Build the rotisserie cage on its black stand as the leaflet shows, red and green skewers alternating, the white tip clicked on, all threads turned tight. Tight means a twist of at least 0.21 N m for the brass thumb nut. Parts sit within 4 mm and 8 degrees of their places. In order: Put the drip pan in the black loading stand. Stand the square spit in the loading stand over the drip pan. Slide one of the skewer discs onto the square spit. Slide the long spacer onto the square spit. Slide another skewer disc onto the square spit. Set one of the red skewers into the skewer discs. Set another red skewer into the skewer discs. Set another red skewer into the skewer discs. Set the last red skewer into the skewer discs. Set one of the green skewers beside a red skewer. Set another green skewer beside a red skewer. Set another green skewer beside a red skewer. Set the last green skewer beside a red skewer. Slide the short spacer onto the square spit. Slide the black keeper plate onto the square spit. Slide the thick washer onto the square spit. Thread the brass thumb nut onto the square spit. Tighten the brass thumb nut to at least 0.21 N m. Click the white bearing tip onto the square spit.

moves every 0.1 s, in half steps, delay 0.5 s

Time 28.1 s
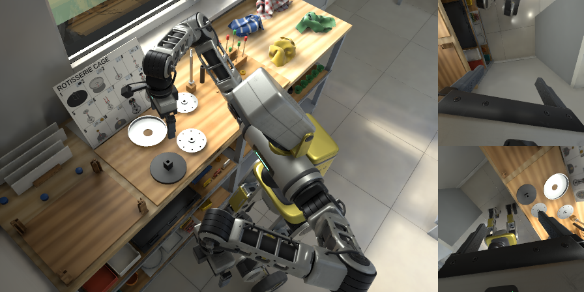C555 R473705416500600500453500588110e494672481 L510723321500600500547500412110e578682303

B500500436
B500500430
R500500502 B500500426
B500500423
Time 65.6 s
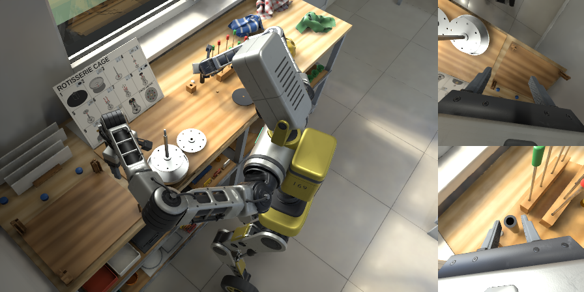C555 R497797574487571569598500518043e568725543 L442746401500600500459500409080e481693340

hold
hold
hold
R500476498
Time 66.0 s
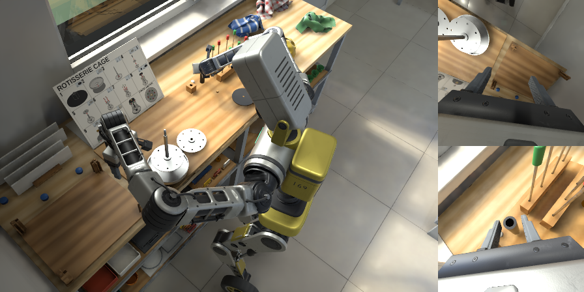C555 R498797574487571569598500518023e568725543 L442746401500600500459500409080e481693340

R499452494500498500500
R493434477500492500500
R486432452500484500500
R478436423498476500500
R475448409500472500500e504472497
R474452403500470500500e491472494
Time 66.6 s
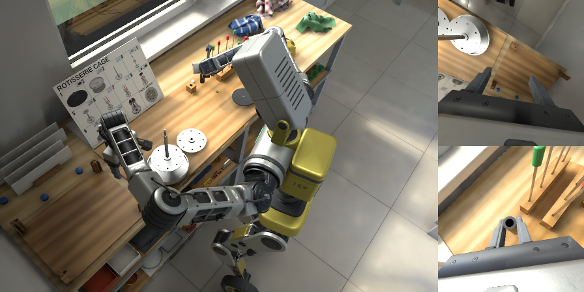C555 R498796574487571569598500518023e569725543 L442746401500600500459500409080e481693340

R473454399500470500500e486474493
R473454399500470500500
R473454399500468500500
R473454399500468498500
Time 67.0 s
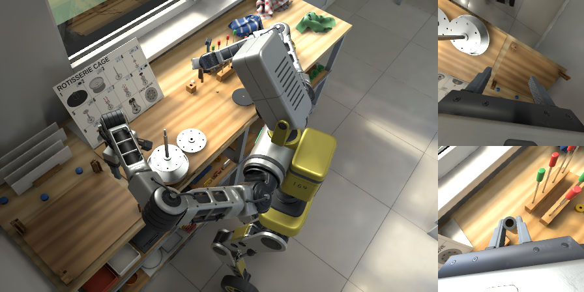C555 R495782564479571567596500529023e573720543 L442746401500600500459500409080e481693340

R473454399500468500500
R473454399500468500500
R473454399500470500500e465462479
R473454399500470500500
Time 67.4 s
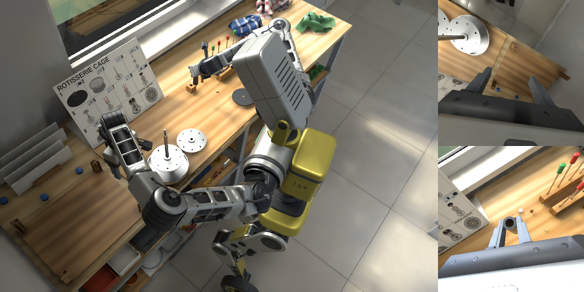C555 R489771542464571561586500550023e570714542 L442746401500600500459500409080e481693340

R475454397500468500500
R475454397498468500500
R475454399498468500500
R475452399500468500500
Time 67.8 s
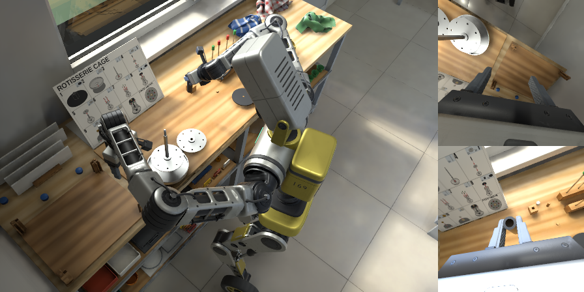C555 R483760517450571549570500572023e562706537 L442746401500600500459500409080e481693340

R477454397500468500500e463464459
R477454397500468500500
R477454398500470502500
R477454398498470500500
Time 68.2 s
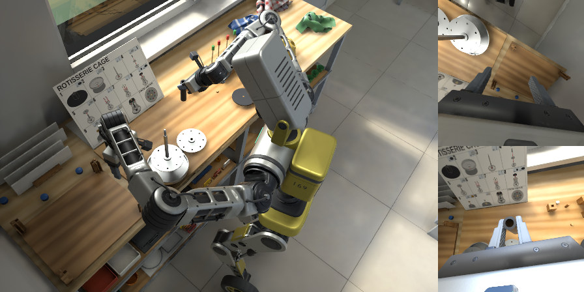C555 R478751498440571538554500584023e555701532 L442746401500600500459500409080e481693340

R477454398498468500500
R478454400500468500500
R481460408500472502500
R487482433500480502500
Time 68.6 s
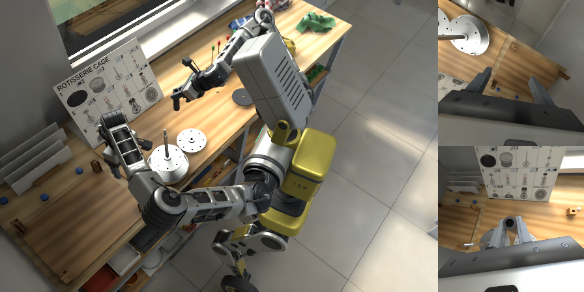C555 R472740472433571521529500596023e545692521 L442746401500600500459500409080e481693340

R492504463500488500500
R497508486
hold
hold
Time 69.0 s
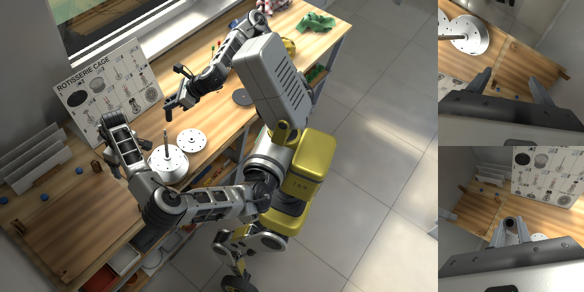C555 R467730451430571505507500600023e537689511 L442746401500600500459500409080e481693340

hold
hold
R500508502498500500500
R500518502498500498500
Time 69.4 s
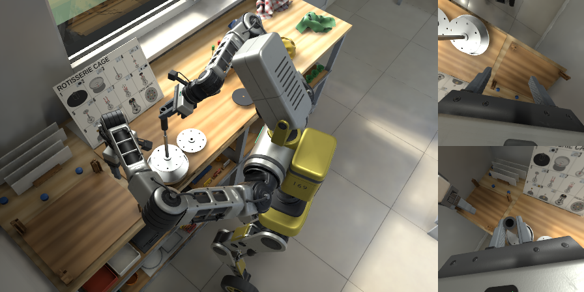C555 R466730443429571499499500600023e535689509 L442746401500600500459500409080e481693340

R500526502e498504502
R500532500
R500536500
R500540500
R500542500
